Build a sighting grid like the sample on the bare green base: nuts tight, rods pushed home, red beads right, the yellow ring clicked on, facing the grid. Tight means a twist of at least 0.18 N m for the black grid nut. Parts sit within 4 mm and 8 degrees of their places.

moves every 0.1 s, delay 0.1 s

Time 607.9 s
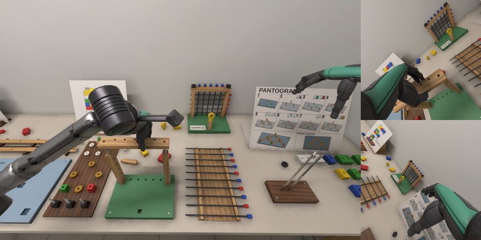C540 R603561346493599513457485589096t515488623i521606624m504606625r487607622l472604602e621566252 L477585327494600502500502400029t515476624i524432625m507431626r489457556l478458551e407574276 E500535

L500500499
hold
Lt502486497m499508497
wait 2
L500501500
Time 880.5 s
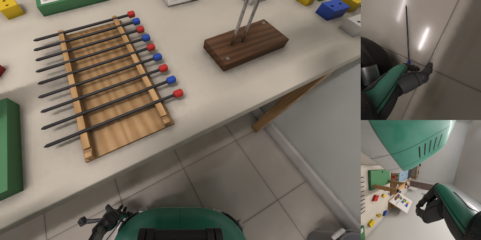C564 R499454286425550542445487417000t514538623i518549625m506544568r490541560l479540555e562511288 L426725245499562578502422562034t573428589i522387621m504372620r482358602l461378586e442596201 E500535

L499502492497500501500e504500499
L500502492496500501500r500498497e506500500
L500502490496500501500r500498497e506500500
L500502489496500501500
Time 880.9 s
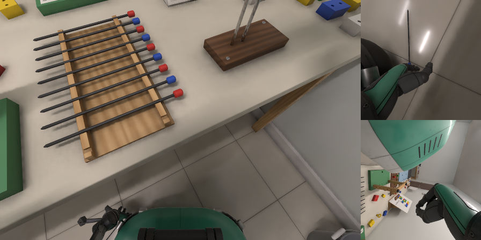C564 R499454286425550542445487418000t514538623i518549625m506544568r490541560l479540555e562511288 L425725244497565576503424565034t573428589i522387621m504372620r483359603l461378587e443596201 E500535

L501502489497501501500r500498497l499499498
L501502490
L502503491r500498497
L503504492
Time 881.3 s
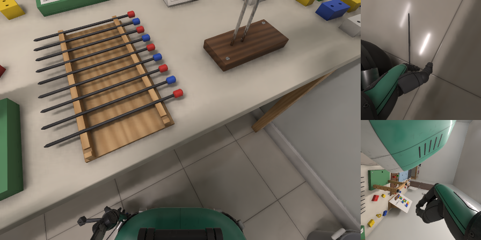C564 R499454286425550542445487417000t514538623i518549625m506544568r490541560l479540555e562511288 L424726243496567574504426567034t573428589i522387621m504372620r483360604l462380589e444596203 E500535

L504504492499501500500r500498498
L504504492
L504504493
L505504493r500498498
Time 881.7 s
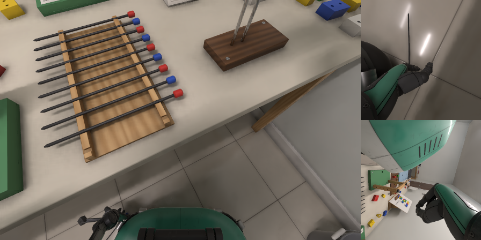C564 R499454286425550542445487418000t514538623i518549625m506544568r490541560l479540555e562511288 L424728243497568573504427568034t573428589i522387621m504372620r483360603l462379587e443597205 E500535

L505504493r500498498
L504504493r500498498
L504504494r500498498
Lr500498498
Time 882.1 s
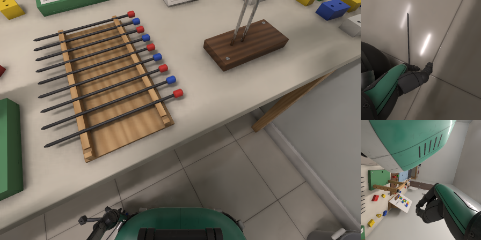C564 R499454286425550542445487418000t514538623i518549625m506544568r490541560l479540555e562511288 L424729242497568573504427568034t573428589i522387621m504372620r483357601l462379587e441597208 E500535

L505502494r500498498
Lr500498497l498499499
L504502494
Lr499498497
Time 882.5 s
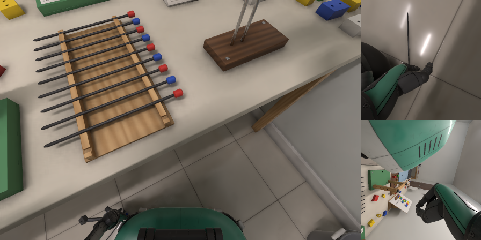C564 R499454286425550542445487418000t514538623i518549625m506544568r490541560l479540555e562511288 L424730242498568573504427568034t573428589i522387621m504372620r483356598l462378586e440597210 E500535

Lr500500499
hold
Lr500501501
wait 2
L502500498
L499499500500500500500
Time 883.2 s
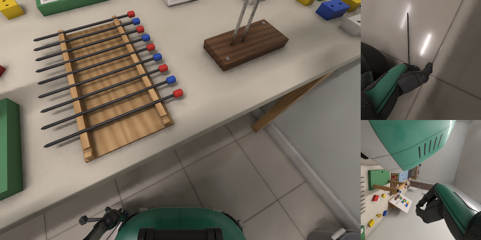C564 R499454286425550542445487418000t514538623i518549625m506544568r490541560l479540555e562511288 L424730242498568573504427568034t573428589i522387621m504372620r482355597l462378586e439597212 E500535

L498499501
L498498501501499501500
Rt500504499 L498498502502498502500
hold
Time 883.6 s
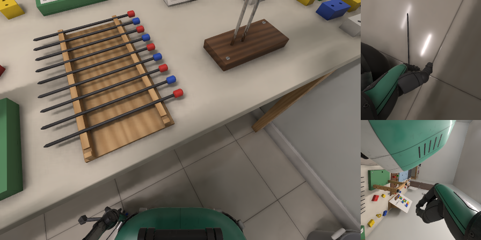C564 R499454286425550542445487418000t514538623i518549625m506544568r490541560l479540555e562511288 L423730242498569573504427569034t573428589i522387621m504372620r482355597l460378586e439597211 E500535

L499500501501499501500
L498500501500499501500
L498499501500498502500
Ri500501500 L499499502
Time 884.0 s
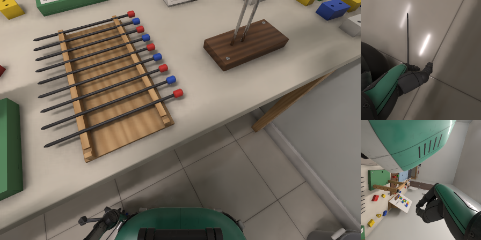C564 R499454286425550542445487417000t514538623i518549625m506544568r490541560l479540555e562511288 L422730243495568573504427568034t573428589i522387621m504372620r482355597l460378586e440597212 E500535

L498499500501498501500
L498499501501499501500
L498500500500499501500
L499500501500499501500
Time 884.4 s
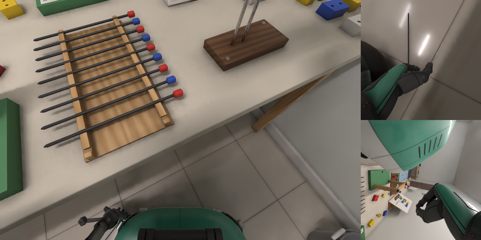C564 R499454286425550542445487417000t514538623i519549625m506544568r490541560l479540555e562511288 L422729243492567574504426567034t573428589i522387621m504372620r482355597l460378586e441597211 E500535

L498499501501498501500
hold
L498499501500499501500r500500501
L498499501500499502500r500501502
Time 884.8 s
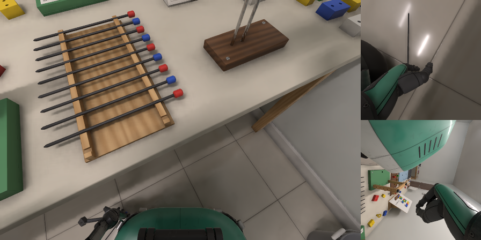C564 R499454286425550542445487417000t514538623i519549625m506544568r490541560l479540555e562511288 L421729243490566574503426567034t573428589i522387621m504372620r482355597l460378586e442597212 E500535

Lr500501501
Lr500499498
Rt500503499
Lr500499499
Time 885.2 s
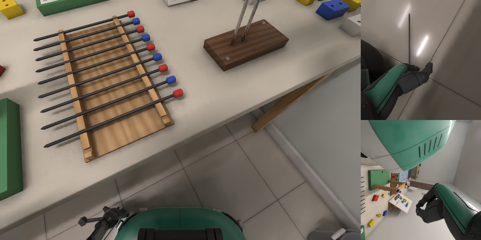C564 R499454286425550542445487418000t514538623i519549625m506544568r490541560l479540555e562511288 L420729244488566574504426567034t573428589i522387621m504372620r482356598l460378586e443597212 E500535

hold
hold
L500500500
hold
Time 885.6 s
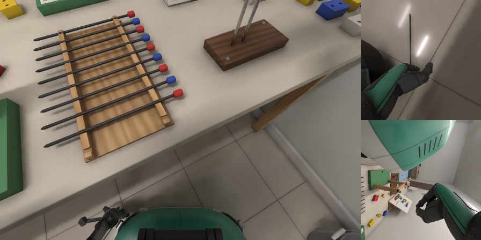C564 R499454286425550542445487418000t514538623i519549625m506544568r490541560l479540555e562511288 L420729244488566574504426567034t573428589i522387621m504372620r482355597l460378586e443597212 E500535

L500501500
hold
L500501499
hold
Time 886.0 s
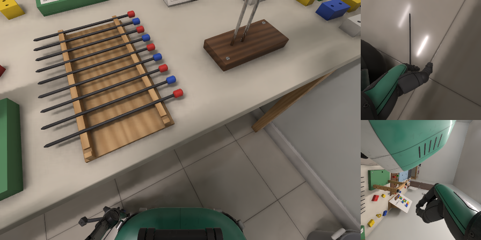C564 R499454286425550542445487418000t514538623i519549625m506544568r490541560l479540555e562511288 L421729244488566574504426567034t573428589i522387621m504372620r482355597l460378586e442597214 E500535

hold
hold
L500500499
hold
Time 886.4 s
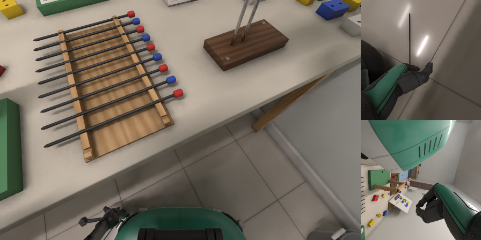C564 R499454286425550542445487418000t514538623i519549625m506544568r490541560l479540555e562511288 L420729243488566574504426567034t573428589i522387621m504372620r482355597l460378586e441597214 E500535

L500500500
hold
L500500500
hold
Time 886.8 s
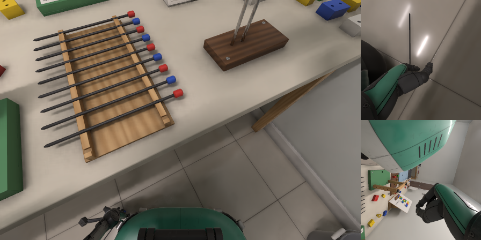C564 R499454286425550542445487418000t514538623i519549625m506544568r490541560l479540555e562511288 L421730243488566574504426567034t573428589i522387621m504372620r482355597l460378586e441597215 E500535

hold
Lr501504505
Lr501505506
Lr501505506
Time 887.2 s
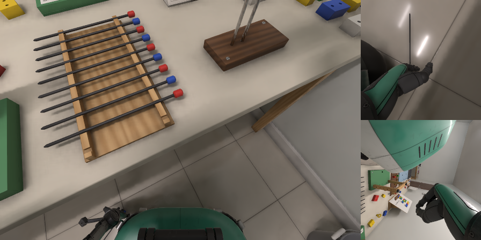C564 R499454286425550542445487418000t514538623i519549625m506544568r490541560l479540555e562511288 L421730243488566574504426567034t573428589i522387621m504372620r482355598l460378586e441597215 E500535

Lr501501501
Lr500499499
Lr500498498
hold
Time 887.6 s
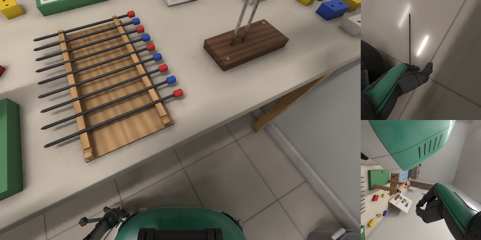C564 R499454286425550542445487418000t514538623i519549625m506544568r490541560l479540555e562511288 L421730243488566574504426567034t573428589i522387621m504372620r484360603l460378586e441597215 E500535

Lr500498498
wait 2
Lr500501501
hold
Lr500502502
Lr500502502
Lr500503502
Lr500502502
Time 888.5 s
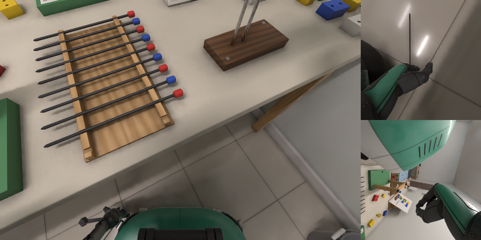C564 R499454286425550542445487418000t514538623i519549625m506544568r490541560l479540555e562511288 L421730243488566574504426567034t573428589i522387621m504372620r484360604l460378586e441597215 E500535

Lr500503502
Ri500502500 Lr501504503
Ri500502500 Lr501503502
Ri500502500 Lr501504503
hold
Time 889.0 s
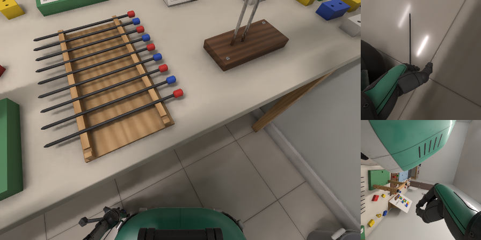C564 R499454286425550542445487418000t514538623i519549625m506544568r490541560l479540555e562511288 L421730243488566574504426567034t573428589i522387621m504372620r484364607l460378586e441597215 E500535

Lr500504503
Lm499500499r500505504
Lr501505504
Lm498499498r501504503
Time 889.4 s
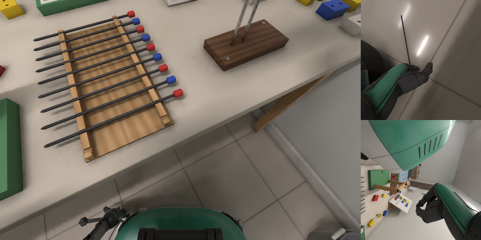C564 R499454286425550542445487418000t514538623i519549625m506544568r490541560l479540555e562511288 L421730243488566574504426567034t573428589i522387621m504372620r484368609l460378586e441597215 E500535

Lm498497499r502502501
Lr502499499
Lm497499500r502496497
Lm497499500r503494495
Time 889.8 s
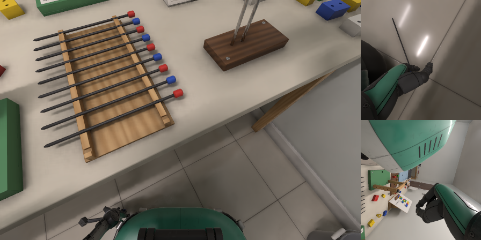C564 R499454286425550542445487418000t514538623i519549625m506544568r490541560l479540555e562511288 L420730243488566574504426567034t573428589i522387621m504372620r484370611l460378586e441597215 E500535

Lr503494495
Lm497499500
Lm498498499r501499499
Lr499503503
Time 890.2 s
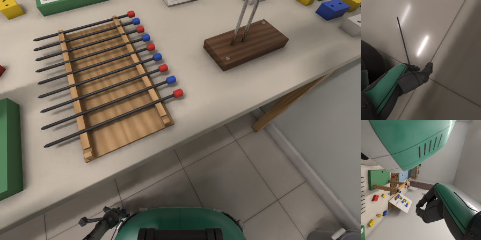C564 R499454286425550542445487418000t514538623i519549625m506544568r490541560l479540555e562511288 L420730243488566574504426567034t573428589i522387621m503372620r486363605l460378586e441597216 E500535

Lm500497498r497504503
Lm502497498r495504504
Lm503498498r496505504
Lm503500499r498504503
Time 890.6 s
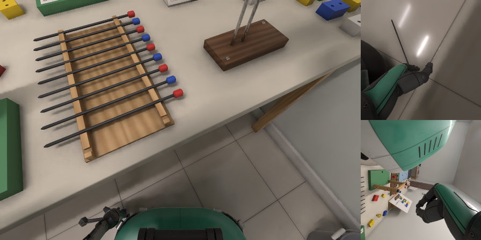C564 R499454286425550542445487418000t514538623i519549625m506544568r490541560l479540555e562511288 L421730243488566574504426567035t573428589i522387621m503370619r483366608l460378586e441597215 E500535

Lm500502501r502501501
Lr503499499
hold
hold
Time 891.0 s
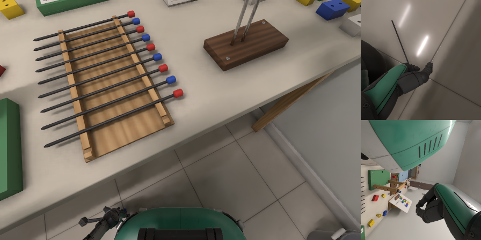C564 R499454286425550542445487418000t514538623i519549625m506544568r490541560l479540555e562511288 L421730243488566574504426567034t573428589i522387621m505371619r483368610l460378586e441597215 E500535

hold
hold
hold
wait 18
L500499500
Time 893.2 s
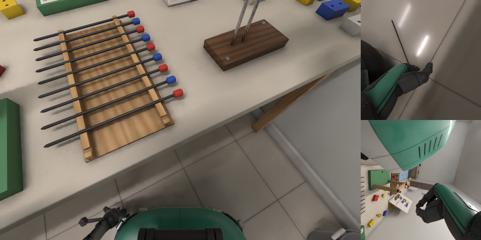C564 R499454286425550542445487418000t514538623i519549625m506544568r490541560l479540555e562511288 L421730243488566574504426567034t573428589i522387621m505371620r484368609l460378586e441597215 E500535

L500498500e504500489
L500497500e505500486
L500497499e505500487
L500496500e505499488
